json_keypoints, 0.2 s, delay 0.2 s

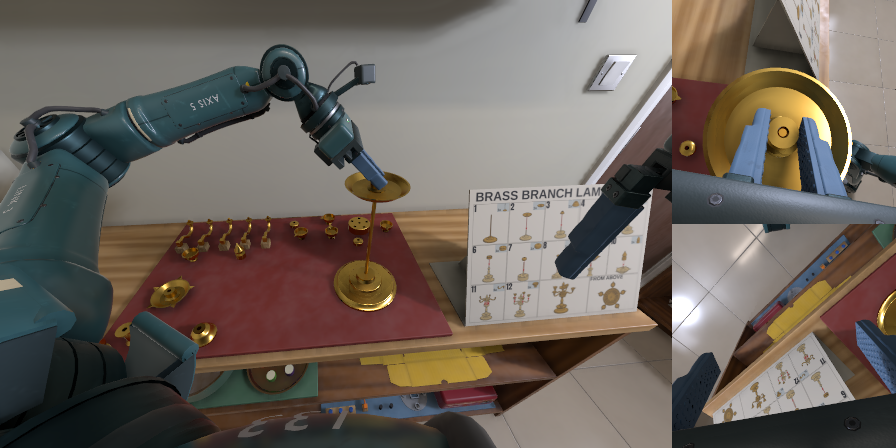R 320 -148 343, 0 0 -100, 0 100 0, 110. L 471 132 312, 29 -62 -72, -90 -43 0, 23. Base. Head 26 37. Camera 108 38 487, 72 35 -60, 44 -90 0
{"right": {"points": [319.9, -148.3, 462.7, 319.9, -213.3, 342.7, 319.9, -83.3, 342.7]}, "left": {"points": [436.3, 207.1, 398.8, 451.9, 123.0, 311.9, 491.0, 141.4, 311.9]}, "base": [0.0, 0.0, 0.000], "head": [0.451, 0.649]}

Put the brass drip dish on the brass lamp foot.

{"right": {"points": [319.6, -148.5, 462.7, 319.6, -213.5, 342.7, 319.6, -83.5, 342.7]}, "left": {"points": [435.3, 207.2, 317.4, 461.5, 127.5, 231.0, 479.6, 136.0, 231.0]}, "base": [-0.1, -0.1, 0.000]}
